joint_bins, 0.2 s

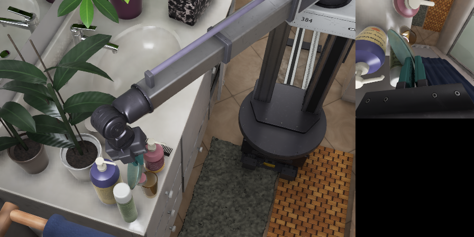R joints 31 233 233 12 -101 126, 781 -394 235, -7 27 -96, -41 87 27, 6. Torso joints 721. Base. Camera 1242 -103 1257, -51 -19 -84, -31 95 -2

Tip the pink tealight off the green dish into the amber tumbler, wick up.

128 128 128 128 128 128 0 128 128 128 128
